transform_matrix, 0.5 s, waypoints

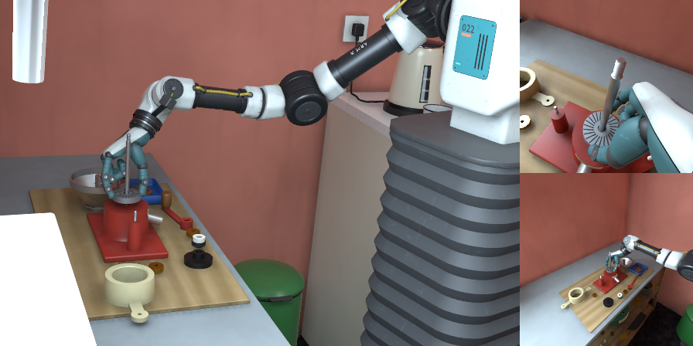R 585 -417 113, 7 45 -89, 99 -16 -1, 32, tips 17 13 125, 16 77 125, 6 45 63, -10 43 56, -22 42 51. Base. Camera 1273 969 714, -56 -76 -33, -82 57 8
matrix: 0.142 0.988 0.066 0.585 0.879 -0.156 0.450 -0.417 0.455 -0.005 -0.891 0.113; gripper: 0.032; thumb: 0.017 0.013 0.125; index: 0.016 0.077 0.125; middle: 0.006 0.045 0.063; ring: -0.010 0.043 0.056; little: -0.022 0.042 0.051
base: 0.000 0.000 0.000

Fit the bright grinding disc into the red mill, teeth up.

matrix: 0.142 0.988 0.068 0.585 0.880 -0.157 0.448 -0.418 0.453 -0.003 -0.892 0.098; gripper: 0.017; thumb: 0.017 0.030 0.123; index: 0.017 0.061 0.123; ring: -0.011 0.042 0.057; little: -0.021 0.041 0.052
